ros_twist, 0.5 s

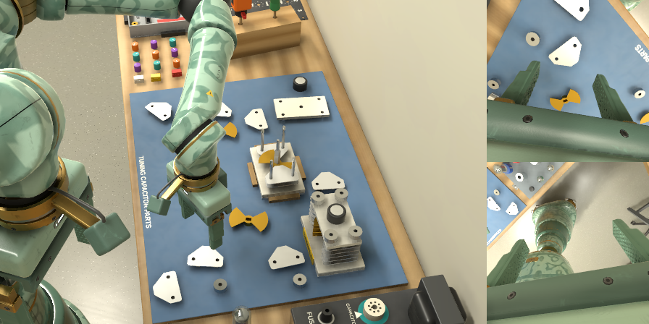R 385 -221 1308, -1 0 -100, 0 -100 0, 110. L 390 125 970, 1 0 -100, -82 58 0, 70. Base. Camera 663 -513 1864, -20 65 -73, 95 30 0

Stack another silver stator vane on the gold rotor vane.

right_twist: {linear: {x: 0.000, y: 0.000, z: 0.000}, angular: {x: 0.00, y: 0.00, z: 0.00}}
right_gripper: {position: 0.110}
left_twist: {linear: {x: -0.058, y: -0.132, z: -0.104}, angular: {x: -0.01, y: 0.01, z: -0.71}}
left_gripper: {position: 0.073}
cmd_vel: {linear: {x: 0.000, y: 0.000}, angular: {z: 0.000}}
